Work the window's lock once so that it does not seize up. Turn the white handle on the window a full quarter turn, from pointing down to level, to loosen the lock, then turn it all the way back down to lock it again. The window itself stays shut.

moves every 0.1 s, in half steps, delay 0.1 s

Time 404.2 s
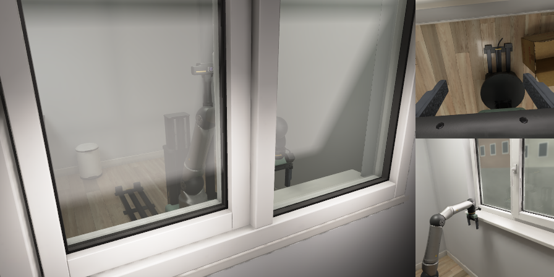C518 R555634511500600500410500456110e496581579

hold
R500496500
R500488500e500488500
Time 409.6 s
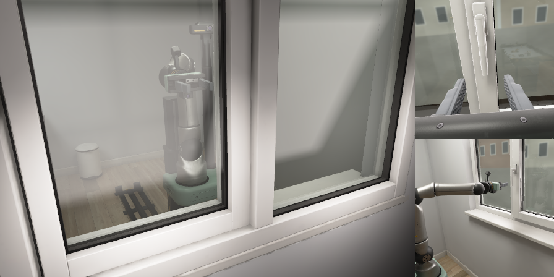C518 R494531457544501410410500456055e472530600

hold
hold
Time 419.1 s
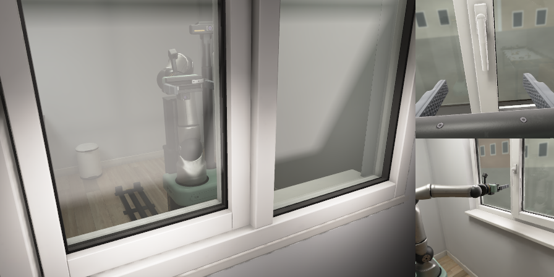C518 R492532462544500410410500456110e470530606

done
